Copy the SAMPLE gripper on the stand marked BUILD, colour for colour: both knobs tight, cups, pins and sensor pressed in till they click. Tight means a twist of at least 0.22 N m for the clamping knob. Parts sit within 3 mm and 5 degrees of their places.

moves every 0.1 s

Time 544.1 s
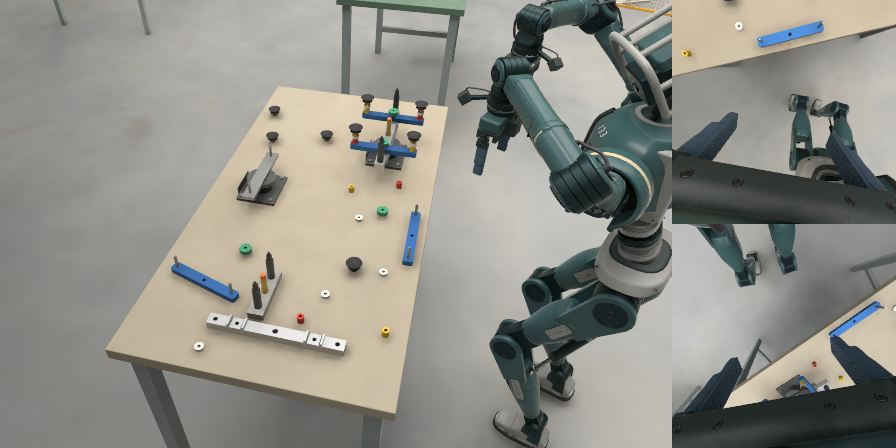C542 R617679563500600500437500422110e673639609 L591684508499600501562500578110e608645436

hold
B501501502
B504502508
B508505517
B512507526
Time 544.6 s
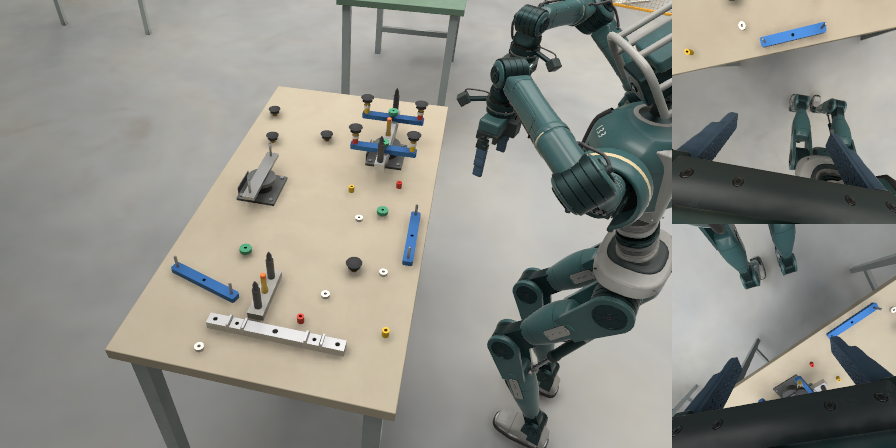C542 R615679562500600500439500421110e669639609 L590684507499600501561500579110e608645434

B516510533
B520512541
B524514549
B527516556
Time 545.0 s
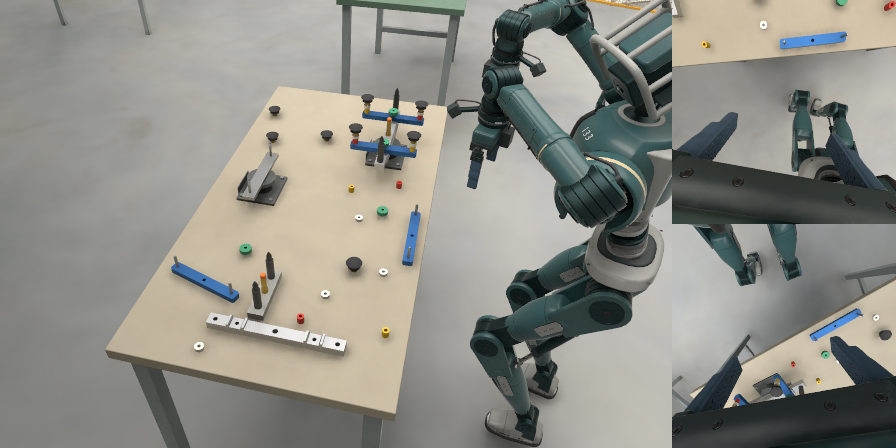C542 R601679553500600500449500414110e650639607 L583684495499600501550500586110e609645425

B529519561
B532521567
B534522572
B536523577
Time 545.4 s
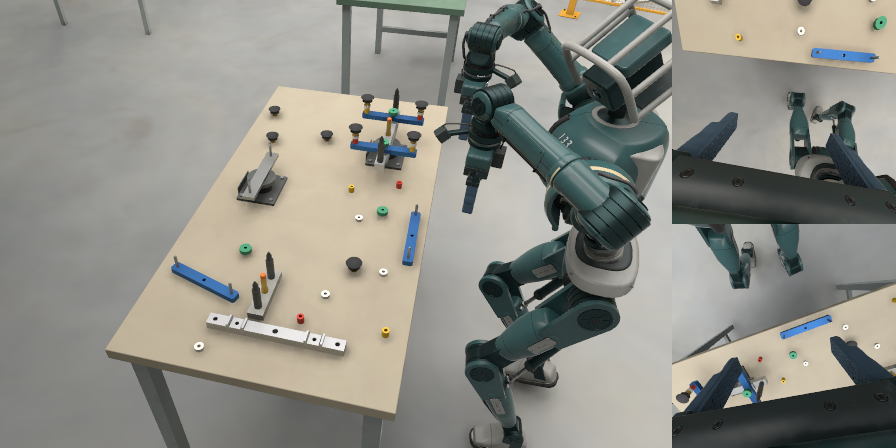C542 R580679535500600500467500406110e618639597 L574684474499600501533500595110e614645412

B537525580
B538526582
B539526583
B540526584
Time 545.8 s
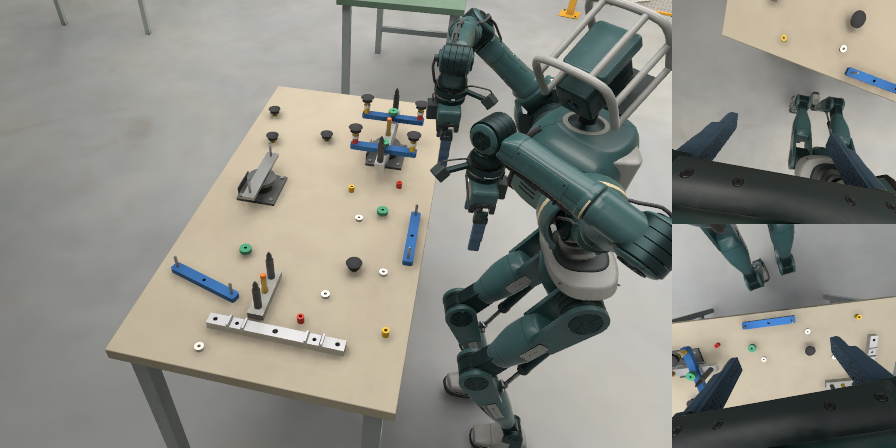C542 R561679508500600500490500400110e583639578 L569684448499600501509500600110e623645396

B540526585
B539526584
B538525582
B537524579
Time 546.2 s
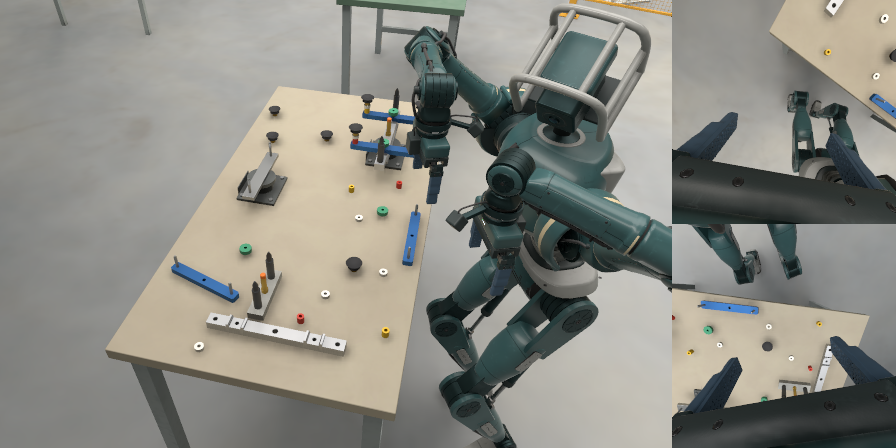C542 R548679476500600500515500401110e552639549 L571684420499600500484500599110e636645383

B535523576
B533522571
B531521566
B529518560
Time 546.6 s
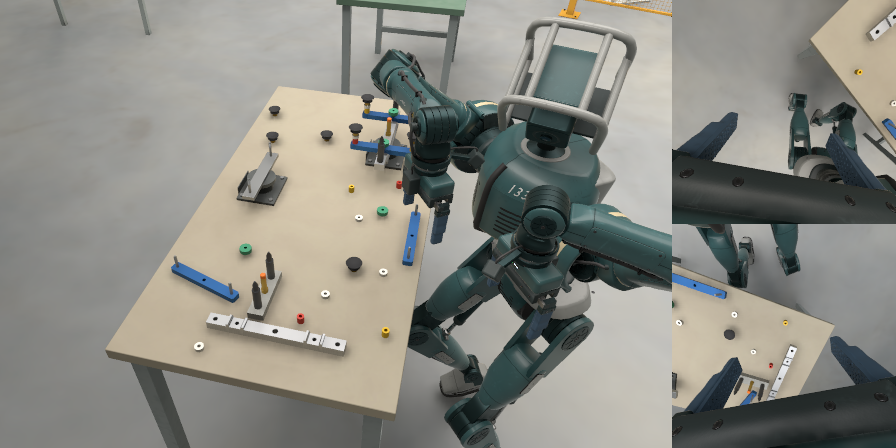C542 R544679447500600500536500407110e533639519 L579684397499600500464500593110e649645375

B526516554
B522514547
B519511539
B515509532
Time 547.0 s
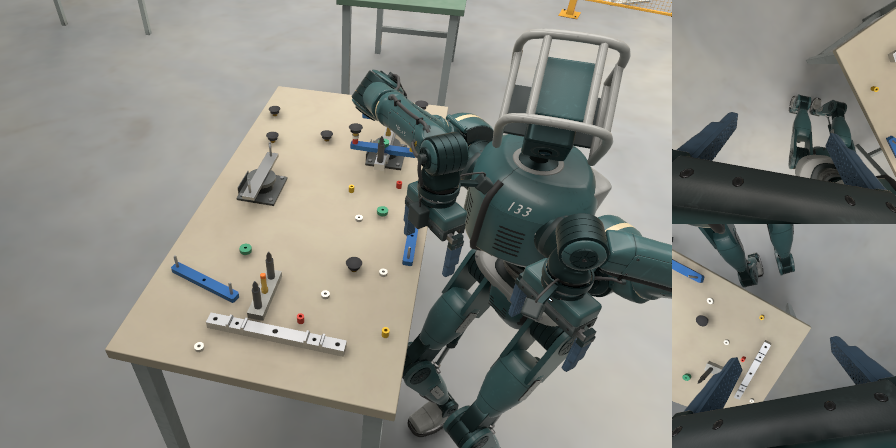C542 R545679427500600500549500413110e523639497 L586684383499600500451499587110e659645371

B511506523
B507504515
hold
hold
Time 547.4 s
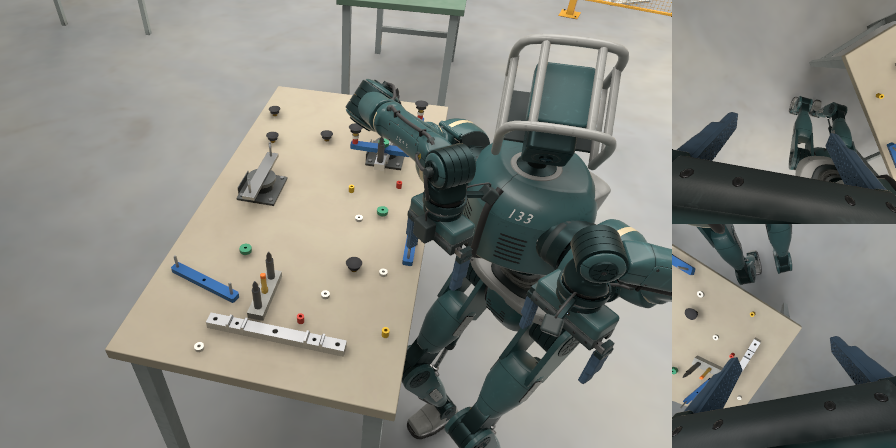C542 R546679421500600500553500415110e521639490 L589684378499600500446500584110e663645370

hold
R494506502500494499460
R487513503501488499460
R482518505502484498460
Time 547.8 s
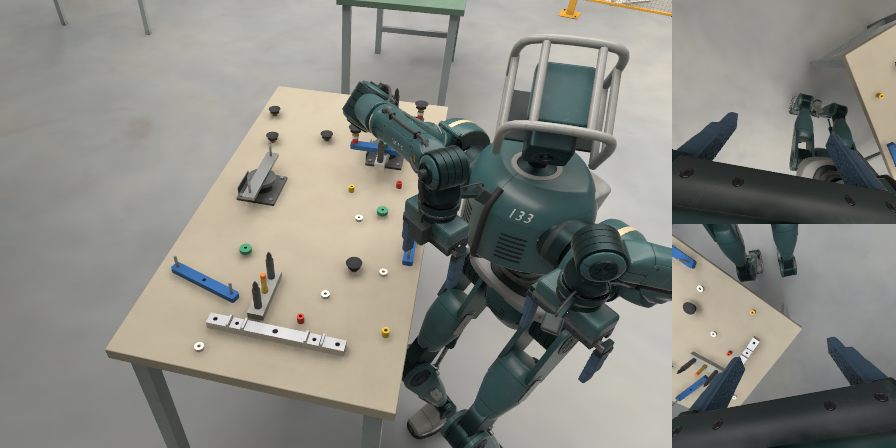C542 R543682422501600500560500420098e518641491 L589684379499600500447500585110e663645370

R481520507502483498460
R480520507502482498500
R480520506502481499500
R480520506502482499500
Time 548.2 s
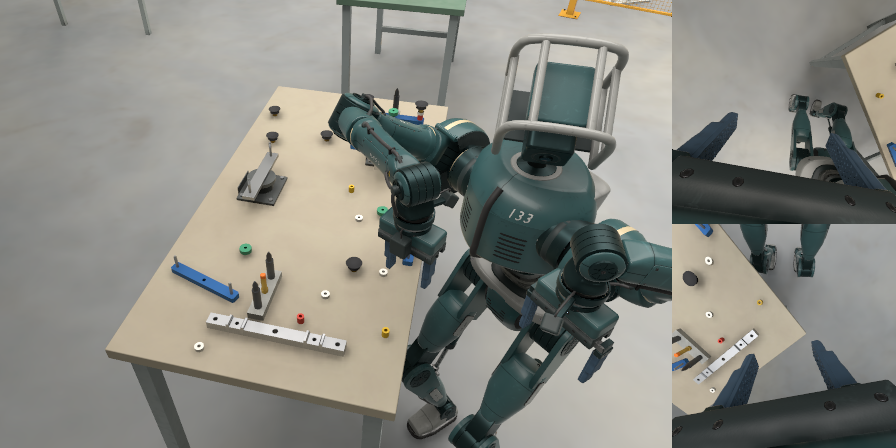C542 R536689424503600504576500435067e511648492 L589684379499600500447500585110e663645370

R480521507503482499500e489514505
R479521507503481499500e490513505
R479520506502481499500
R479520506502482499500
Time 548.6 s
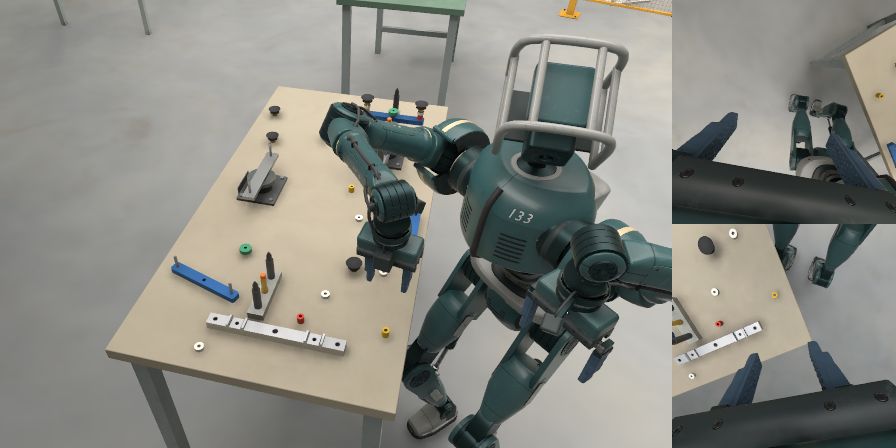C542 R526699427504600508592500462058e506655494 L589684379499600500447500585110e663645370

R479520507503482499500
R479520507503482500500
R479520506503482500500
R479520506503481500500
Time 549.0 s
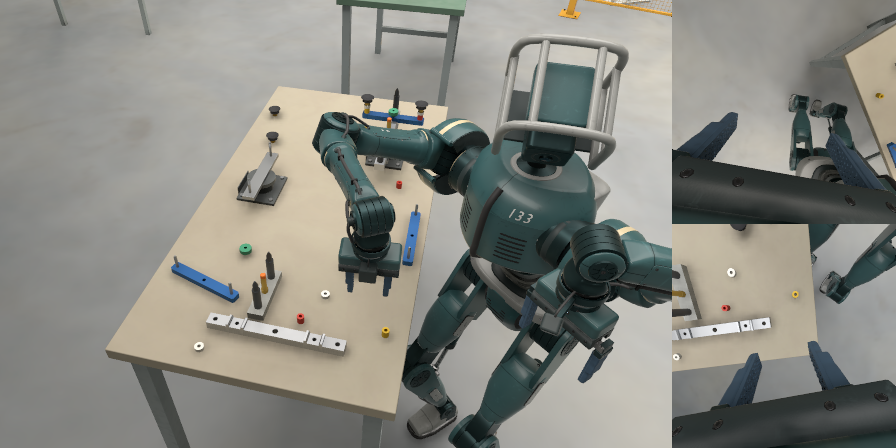C542 R517708430502599513599500488058e503661496 L589684379499600500447500585110e663645370

R479520506503481500500
R479520507503482500500
R479521507503482500500e495509505
R478520506502481501500
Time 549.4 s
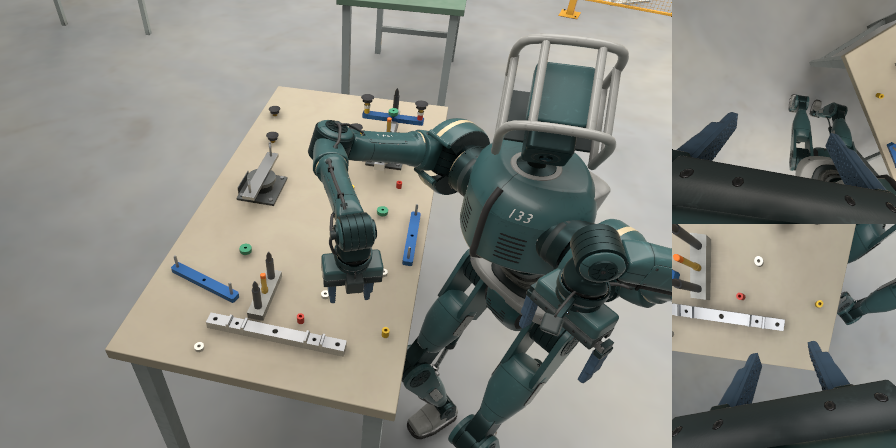C542 R508716433498598517599499515058e500666497 L589684379499600500447500585110e663645370

R478520506502481501500
R479520506502482501500
R479520506503482501500
R478520506503481502500
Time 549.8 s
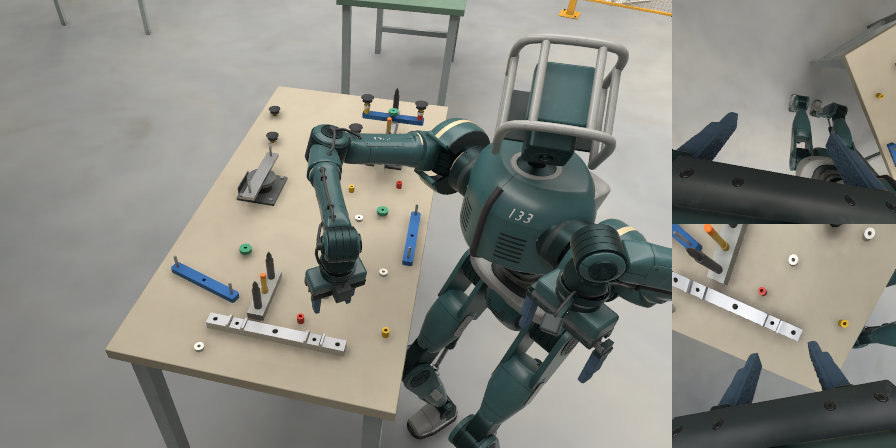C542 R499725435492598519591500541058e498671499 L589684379499600500447500585110e663645370

R478520506502481502500
R478520505502482502500
R478520505502482502500
R478520505502482502500
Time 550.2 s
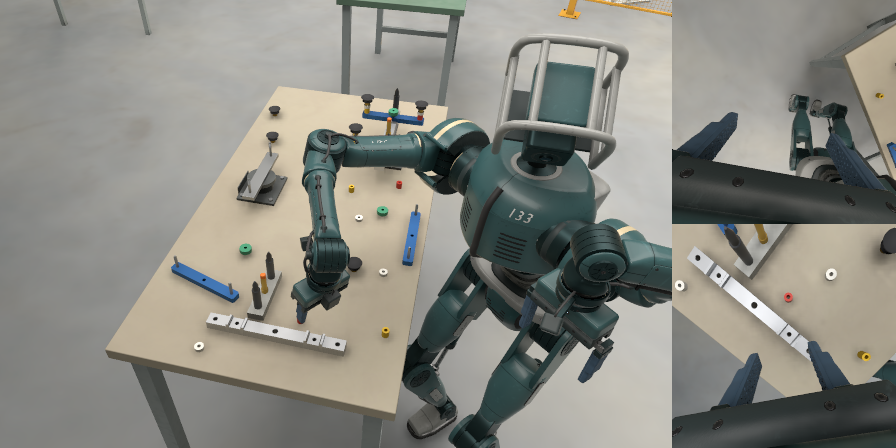C542 R490734438484597519577500564058e496675502 L589684379499600500447500585110e663645370

R479520505502481502500e497506508
R479520505502481502500e497506509
R478520505501482502500e497506509
R478520505501482502500
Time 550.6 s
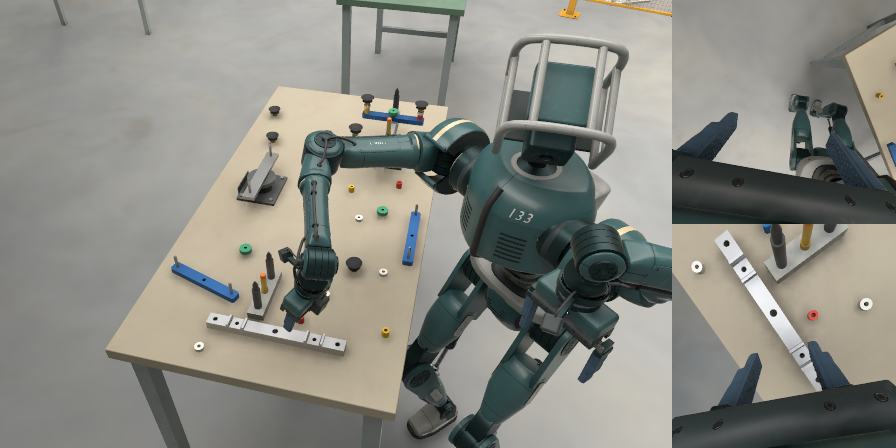C542 R482741440477596517559500581058e495678505 L589684379499600500447500585110e663645370

R478520505501482503500
R478520505501481503500
R480519504501482503500
R483516504501485502500
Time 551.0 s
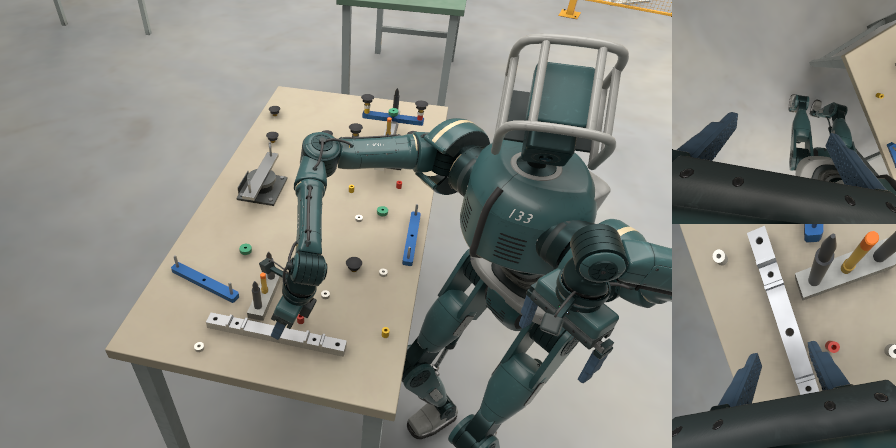C542 R471751442469595511532500595058e494682509 L589684379499600500447500585110e663645370

R487513502500488502500
R492506501
hold
R500500500500500500500
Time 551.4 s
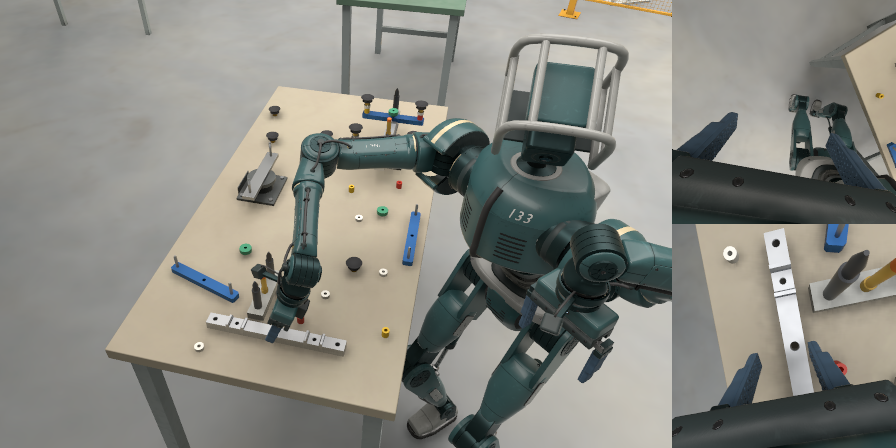C542 R467754443467594507522500598058e493684511 L589684379499600500447500585110e663645370

hold
R500500501
R499498508500502500500
R498497514500503500500
R498497512500503500500
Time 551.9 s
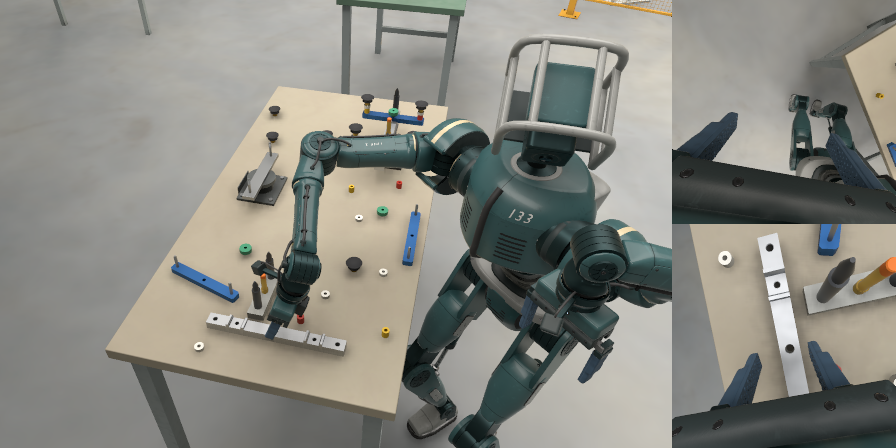C542 R467753446467594508524500597058e493684513 L589684378499600500447500585110e663645370

hold
hold
hold
hold
hold
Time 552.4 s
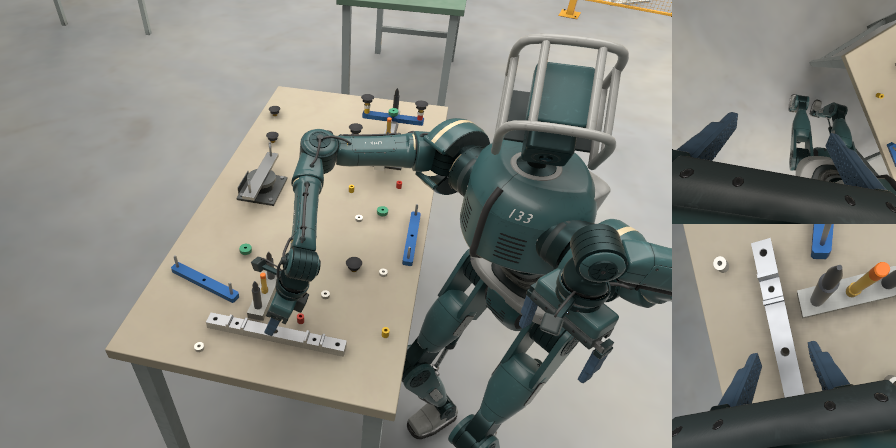C542 R467753447467594509525500597058e493683514 L589684379499600500447500585110e663645370

R500500499
hold
hold
hold
R500509500
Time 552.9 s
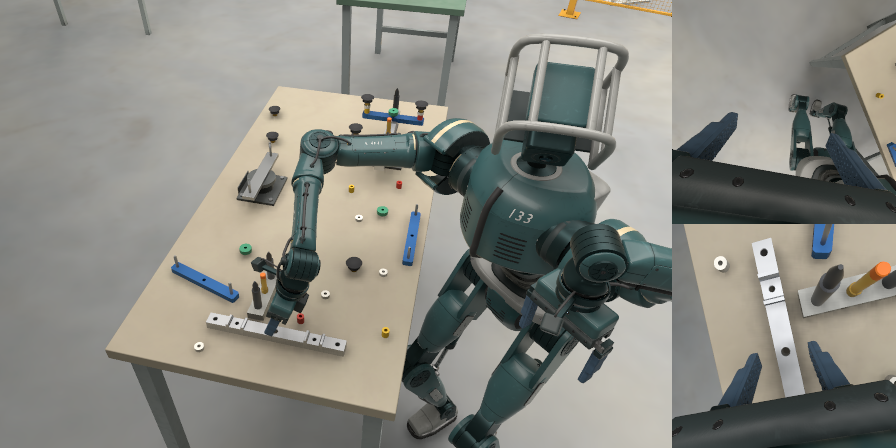C542 R467753447467594509525500597058e493683514 L589684379499600500447500585110e663645370

R499518500
R500524500
R500524500e500510495
R500520500e500507496
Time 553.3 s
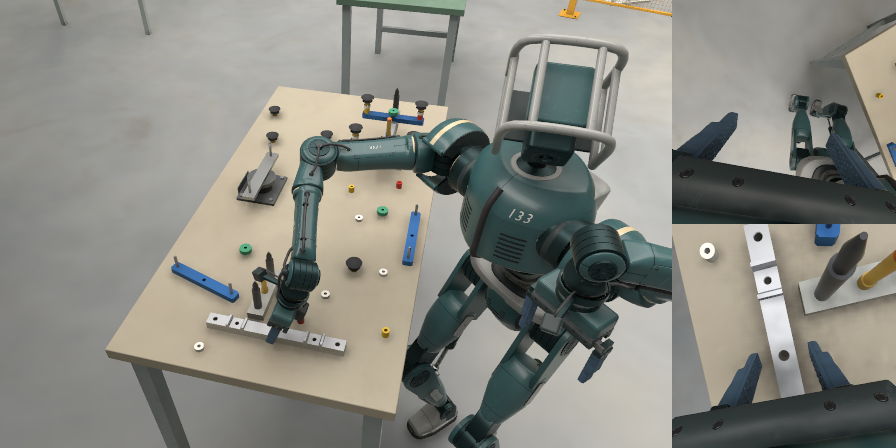C542 R467762447467594509525500597058e493688513 L589684379499600500447500585110e663645370

R500513499
R501507500
R500502500
hold
hold
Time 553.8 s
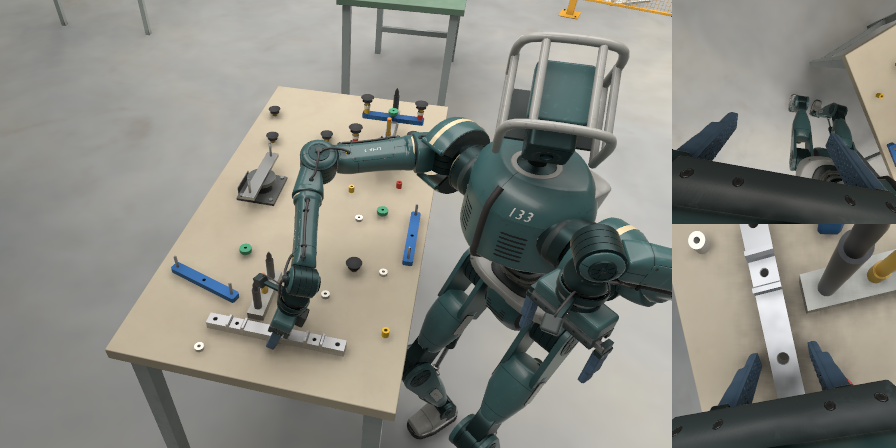C542 R467766447467594509525500597058e493689512 L589684379499600500447500585110e663644370

R500500500500500500460
R500500500500500500460
R500500500500500500460
R500500500500500500460
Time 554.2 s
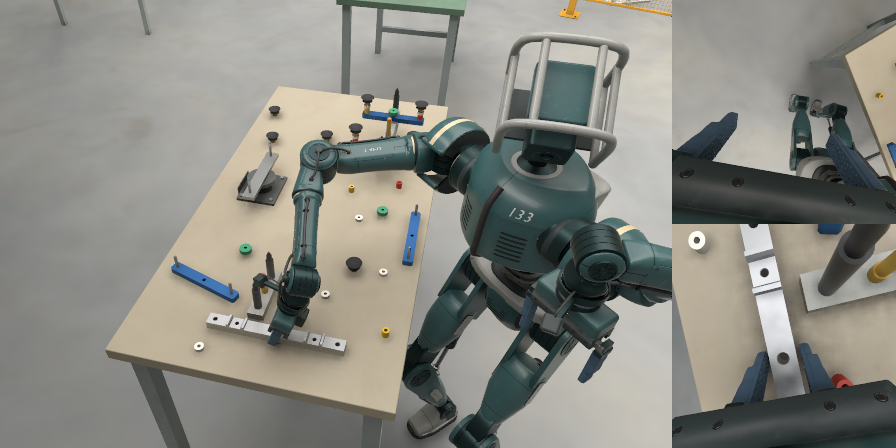C542 R467766447467594509525500597034e493689512 L589684379499600500447500585110e663644370

R500500500500500500466
hold
R500491500
R500475501
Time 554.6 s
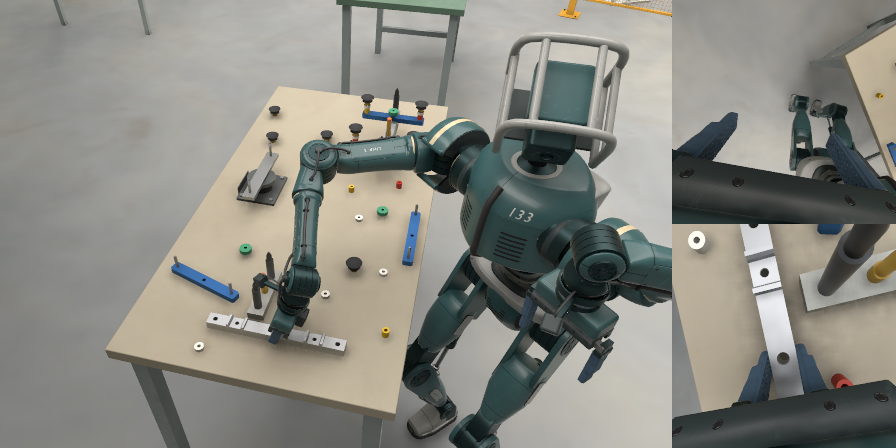C542 R467765447467594509525500597030e493689512 L589684378499600500447500585110e663645370

R499456501
R500445502500501501500
R500444504500502501500e502473509
R499448507500503500500e503474510
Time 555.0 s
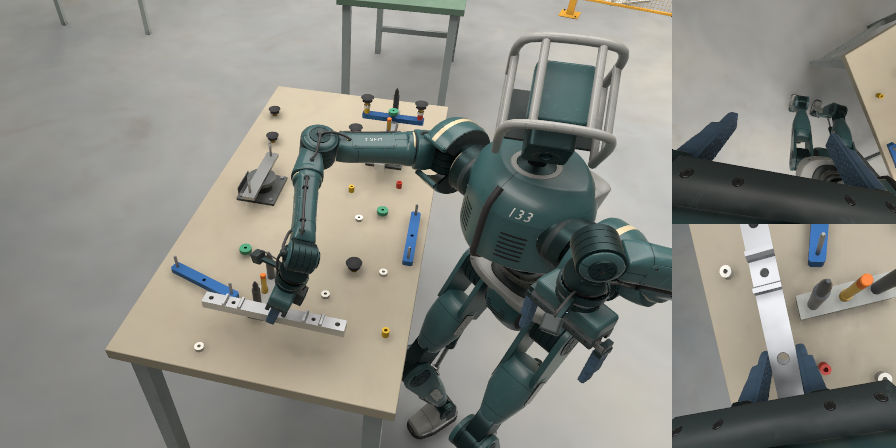C542 R467745448467594509526500596030e493680516 L589684378499600500447500585110e663645370

R498458516500505500500e503478516
R497471529500509501500
R496483541500513501500
R496489550500516500500
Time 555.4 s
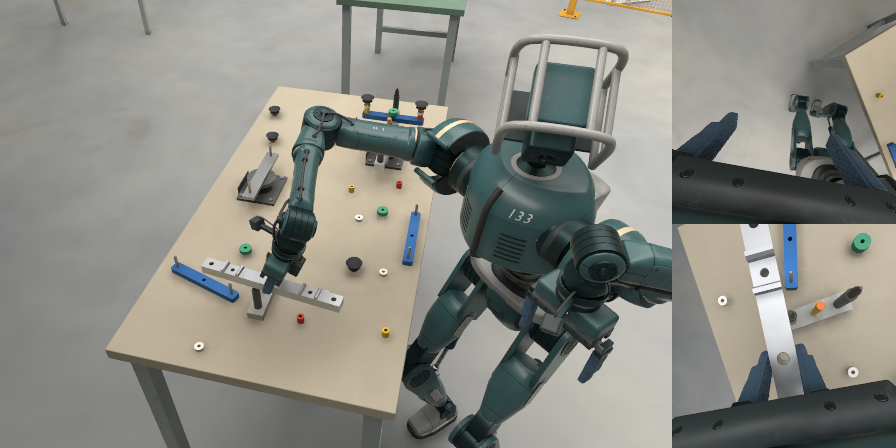C542 R466733459468594513538501592030e494673526 L589684378499600500447500585110e663645370

R496493554500518500500
R496496555500518500500
R496498556500518500500e509502540
R496498556501518500500e512502541
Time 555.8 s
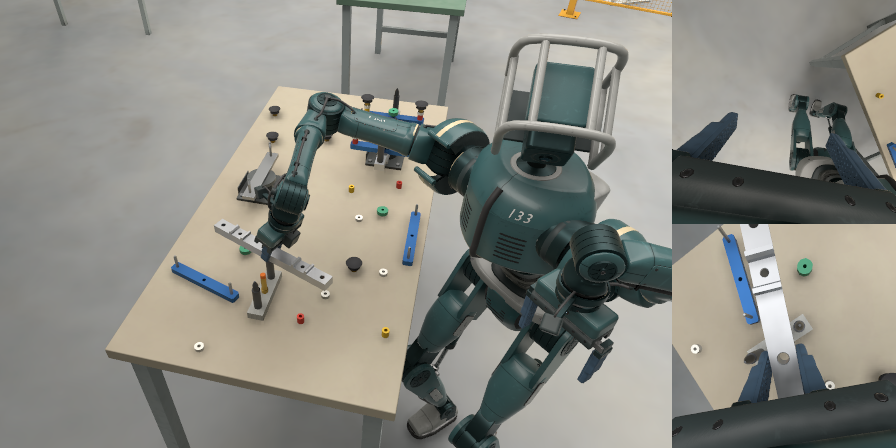C542 R464731482473594520561501579030e497674544 L589684379499600500447500585110e663645370

R496497556501518500500e513505538
R496497555500517500500e515506537
R496497555500517500500e517506536
R496498555500518500500
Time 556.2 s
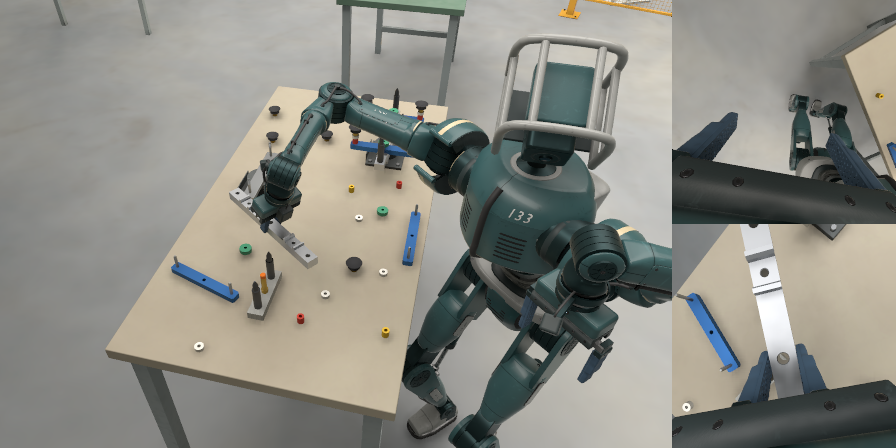C542 R462731506479594526579500561030e503677560 L589684379499600500447500585110e663645370

R496498555500518500500
R496498555501518500500
R496498555501518500500
R496498554501518500500
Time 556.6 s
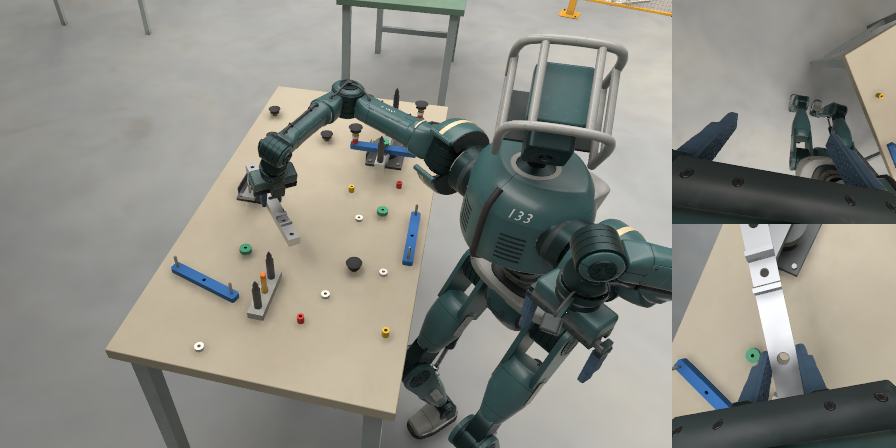C542 R460731530487594531593500538030e511682573 L589684379499600500447500585110e663645370

R496498554500518500500
R496498554500518501500
R496498554501518501500
R496498554501517500500
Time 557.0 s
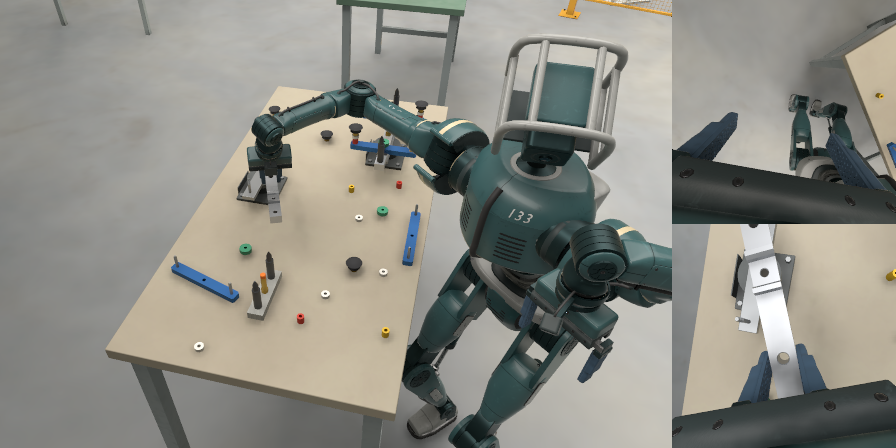C542 R459731553496594533599501512030e519686581 L589684379499600500447500585110e663645370

R496499554500517500500
R497501554500518500500
R497502548501516500500
R497502538501513500500
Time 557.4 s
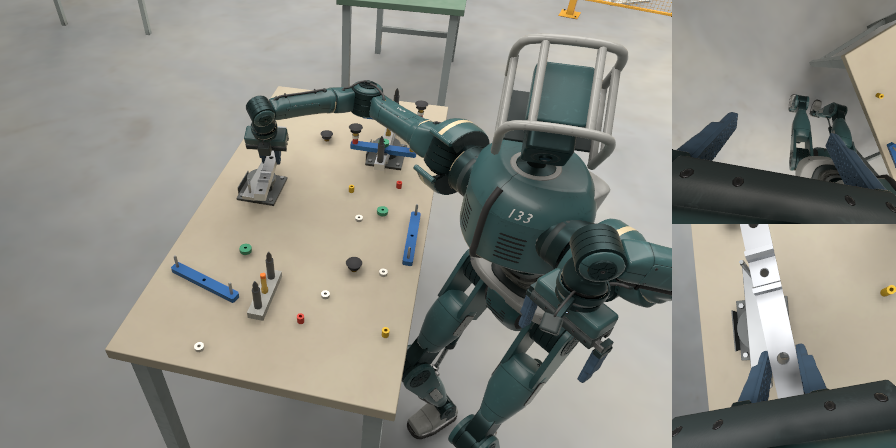C542 R458732575505594533599500487030e524689585 L589684379499600500447500585110e663645370

R498501525501508500500
hold
R500497501
hold
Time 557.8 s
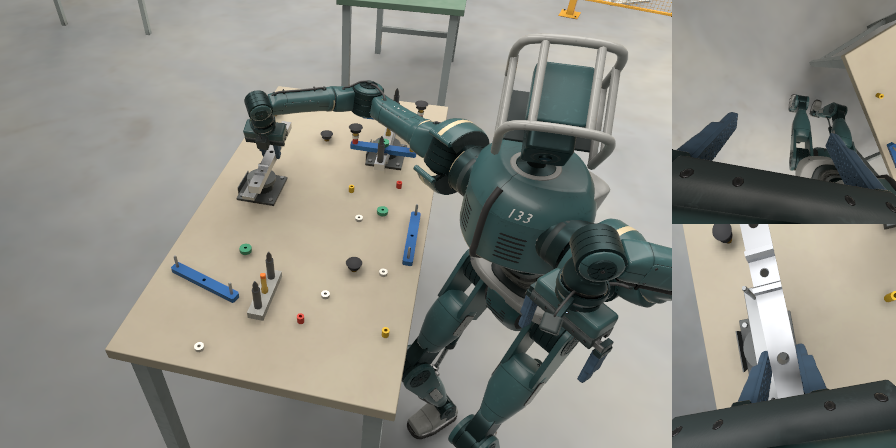C542 R457733582507594533598500479030e524689585 L589684379499600500447500585110e663645370

R500498499
hold
hold
R500498498
hold
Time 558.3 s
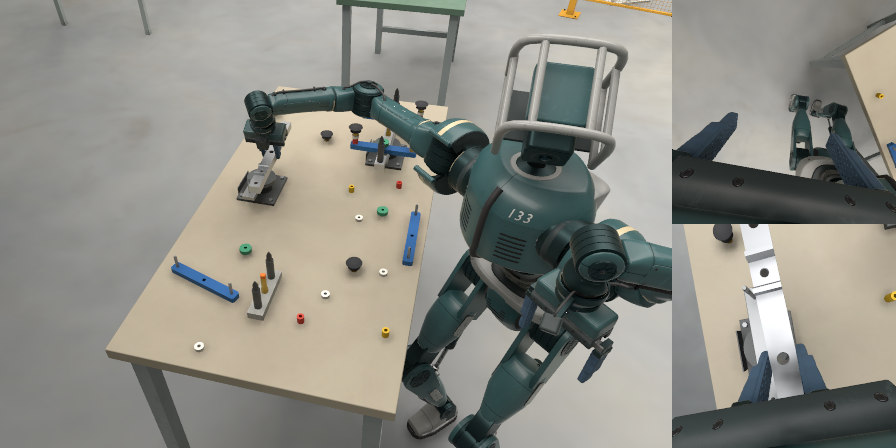C542 R457733582507594533598500480030e524689585 L589684379499600500447500585110e663645370

hold
hold
R488500499500502500500
R477502499500504500500
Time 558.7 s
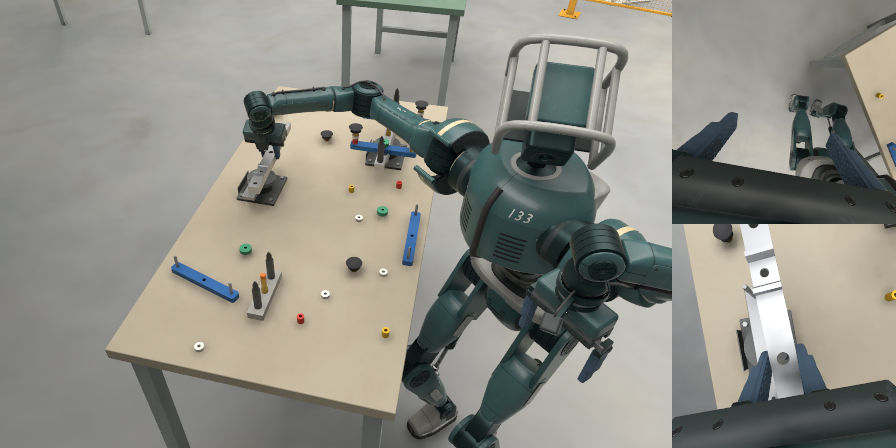C542 R455733582507594533598500479030e523688584 L589684379499600500447500585110e663645370

R475503499501503500500e480490482
R481503500501502501500e485490485
R488502500
R493502500500501501500
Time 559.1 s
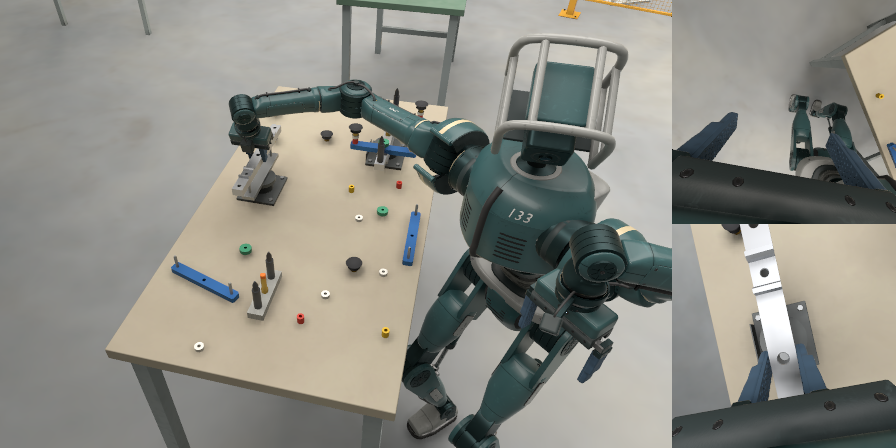C542 R447736582508594533597500475030e516685578 L589684379499600500447500585110e663645370

R497504499
R499506500
R500507500
R500506500
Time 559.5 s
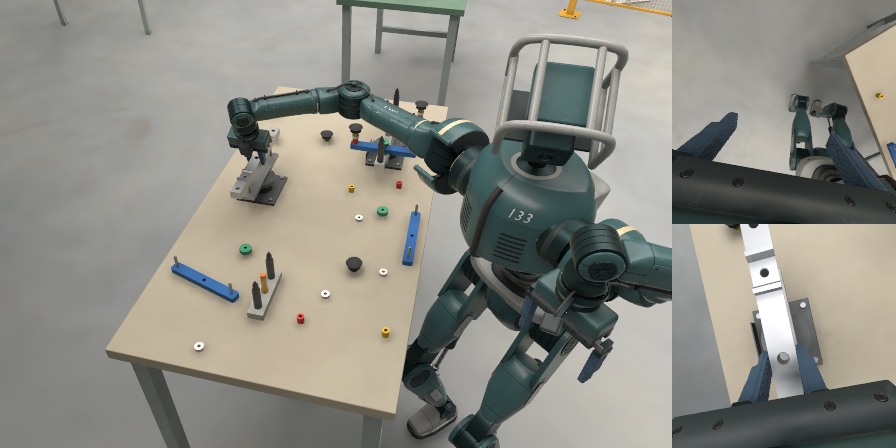C542 R446738582508594533597500475030e515685577 L589684379499600500447500585110e663645370

R500506500
hold
hold
R501495500
R503485500
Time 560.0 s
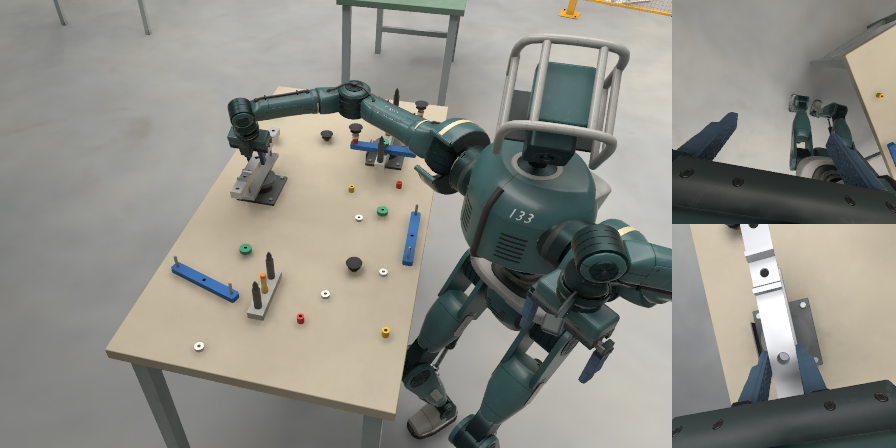C542 R446738581508594533597500475030e515685577 L589684379499600500447500585110e663645370

R510482500500499500500
R520486499500498500500
R525493500500497500500
R525497500500497500500
